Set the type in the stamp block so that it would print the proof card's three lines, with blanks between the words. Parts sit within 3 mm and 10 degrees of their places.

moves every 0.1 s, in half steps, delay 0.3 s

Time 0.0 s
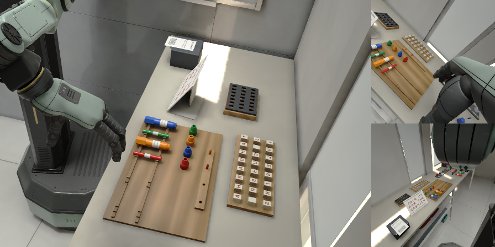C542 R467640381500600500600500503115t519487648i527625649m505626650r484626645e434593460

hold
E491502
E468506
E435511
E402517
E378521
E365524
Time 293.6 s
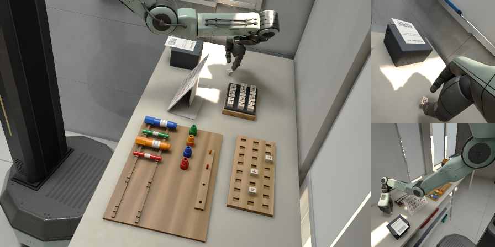C542 R570686547499600502470498595015t520532649i520580650m508552590r487548579e500629514

R498500501500578500500
R498500501499578498500
R498502501499578498500t500502500i500498500
R499502503500576500500t500503500i501495499m500500499
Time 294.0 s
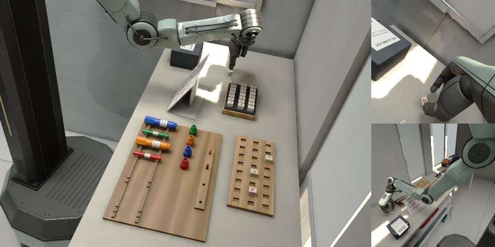C542 R570685546499600501523499597015t520532649i520580650m508552590r487548579e486643512

R499500503498572501500t499500500i500498499m500501500
R498500501498570501500t499500500
R500502500497568499500m500500501
R500502500497566499500
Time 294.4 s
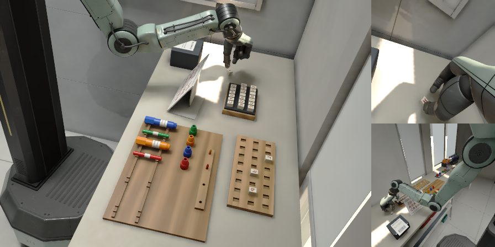C542 R570685547499600501577500563011t520534649i521576650m508552589r487548579e468654515

R499502503499566498500
R499502503500568500500
R500500500498568501500
R500500500498568501500
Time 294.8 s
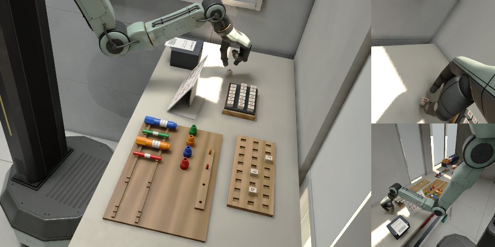C542 R569685547500600501599500517012t519534649i521577650m508552590r487548579e461657519

R501502502498570501500
R501502502498574501500
R501502502498576501500
R498504501497574504500
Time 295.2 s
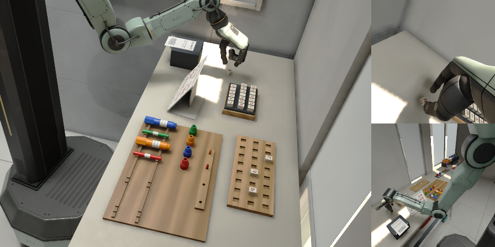C542 R569685547500600501596500471012t519534649i521577650m508552590r487548579e461656523

R498506501497570504500
R499510503499558503500
R501518502499536503500
R500518500498518501500
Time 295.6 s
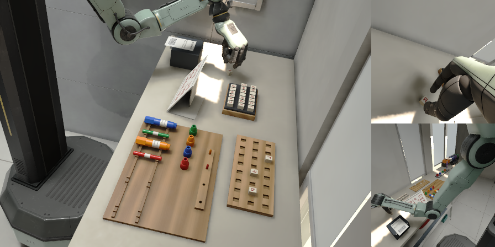C542 R569686547501600501565500424012t519534649i521577650m508552590r487548579e468651531

hold
hold
R500498500501500502500
R500500500
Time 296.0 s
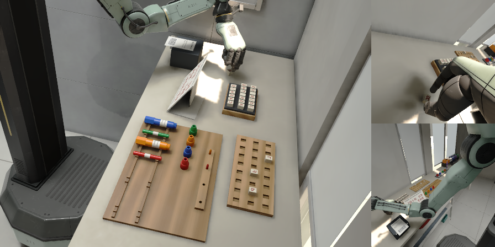C542 R569689547501600500545500411012t519534649i521577650m508552590r487548579e475647536

hold
hold
R501500497
R503502496
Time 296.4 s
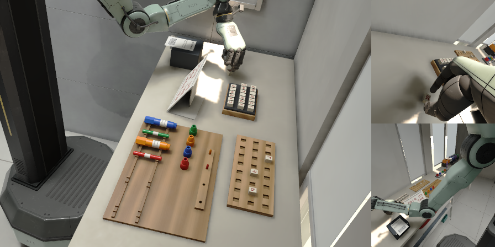C542 R569689547500600500545500411012t519534649i521577650m508552590r487548579e475646536

R502508499
R500514500
R500518500
R500516500t500502500
R500510500t500505500i500497501
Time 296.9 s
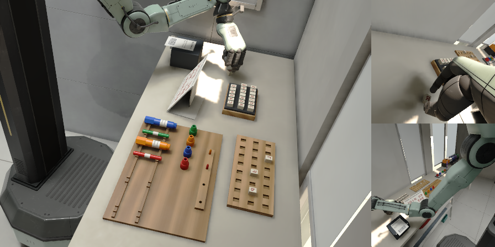C542 R570690547500600500545500411012t519534649i521577650m508552590r487548579e475646535

hold
Rt500504500i500496500
Rt500504500i501494500
Rt501502499i501496499m500500499
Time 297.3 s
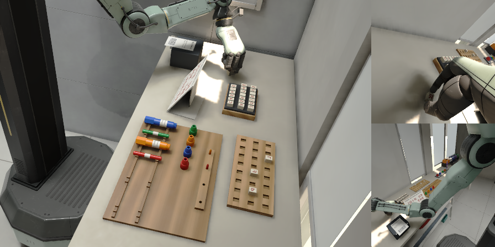C542 R570693547500600500545500411010t519536649i521577650m508552590r487548579e475647535

Rt501507498i501492498m500500497r500500498
Rt502512497i502488496m500499496r500500496
Rt501513496i502488496m500500496
Rt501513496i502487496m500500496r500500496
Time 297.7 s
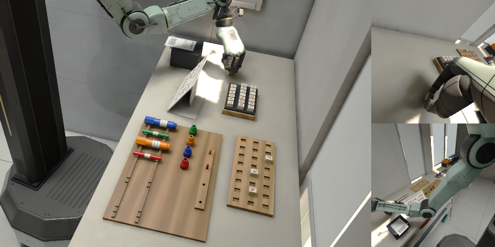C542 R570693547500600500545500411006t519538649i521574651m508552590r487548579e475647535

Rm500500496r500500497
Rm500500496r500500497
R500496500m500500496r500501497
R500484500
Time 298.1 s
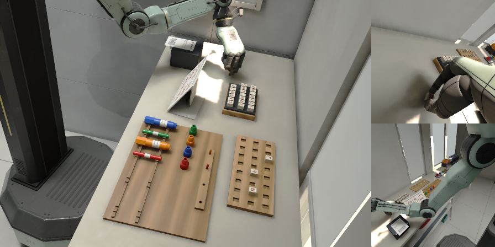C542 R570693547500600500545500411004t519539648i521573650m508552585r487548575e475647535

R500470500m500500496r500501497
R500462500
R501460497500498500500m500501497r500501497
R502458486499488498500
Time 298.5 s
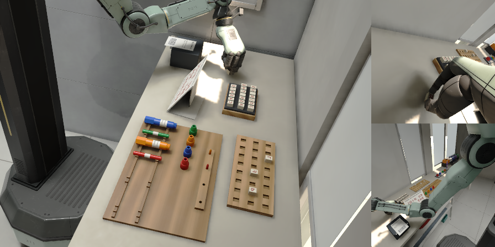C542 R569691547500600500545500411004t519539648i521573650m508552580r487549571e475646535

R501458469497474499500
R498474450497458499500m500501499r500502499
R499490436498446496500
R501498431498442496500
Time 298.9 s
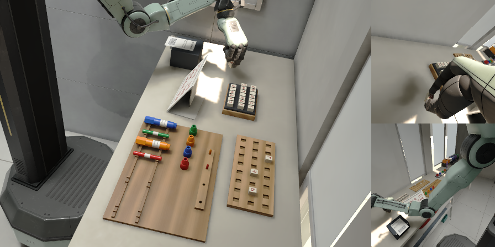C542 R570683546501600500548500412005t519539648i521573650m508553577r487550568e475647535

R501500431498442496500
R500502434498444496500
R500504438498448496500
R500508453498460496500
